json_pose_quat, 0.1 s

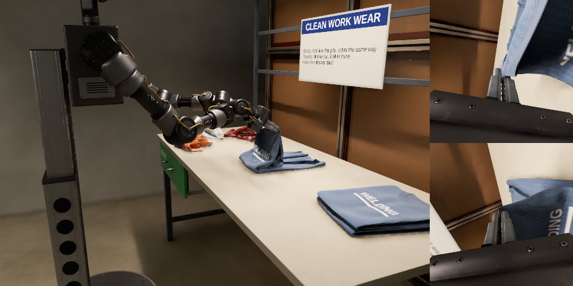R 784 -128 1025, 87 -1 -49, -49 0 -87, 4. L 807 103 1025, 86 -10 -51, -50 6 -86, 4. Base. Camera 14 -1445 1340, 33 91 -24, 94 -35 -1
{"right": {"position": [0.784, -0.128, 1.025], "rotation": [0.353, -0.608, 0.614, -0.359], "gripper": 0.004}, "left": {"position": [0.807, 0.103, 1.025], "rotation": [0.332, -0.578, 0.647, -0.370], "gripper": 0.004}, "base": [0.000, 0.000, 0.000]}

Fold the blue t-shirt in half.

{"right": {"position": [0.782, -0.128, 1.026], "rotation": [0.353, -0.607, 0.614, -0.360], "gripper": 0.000}, "left": {"position": [0.805, 0.103, 1.026], "gripper": 0.003}}
